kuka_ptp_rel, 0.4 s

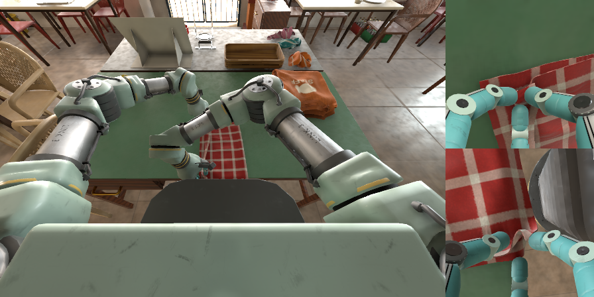R joints 83 -14 -111 97 -126 107 118, 309 85 825, 0 -29 -96, -77 61 -19, 24, tips 0 -21 147, 17 10 147, -17 10 147. L joints 81 21 -101 68 -102 74 -42, 593 81 824, 0 -27 -96, 43 -87 24, 10, tips 0 14 145, 11 -5 144, -11 -6 144. Torso joints 368. Base. Head 0 58. Camera 96 2 1388, 53 0 -85, 0 -100 0

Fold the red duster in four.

R: PTP_REL {A1 -0.17, A2 2.99, A3 2.94, A4 4.23, A5 -1.63, A6 -2.53, A7 2.48}
R: GRIP(32.2)
R: SET_thumb({thumb_x 0.0, thumb_y -1.5, thumb_z -0.4})
R: SET_middle({middle_x -1.3, middle_y 0.8, middle_z -1.0})
L: PTP_REL {A1 2.19, A2 -0.86, A3 -3.24, A4 0.11, A5 -2.26, A6 3.04, A7 1.06}
L: GRIP(31.9)
L: SET_thumb({thumb_x 0.0, thumb_y 2.3, thumb_z 0.1})
L: SET_index({index_x 3.4, index_y -1.3, index_z 0.3})
L: SET_middle({middle_x -3.3, middle_y -1.9, middle_z 0.5})
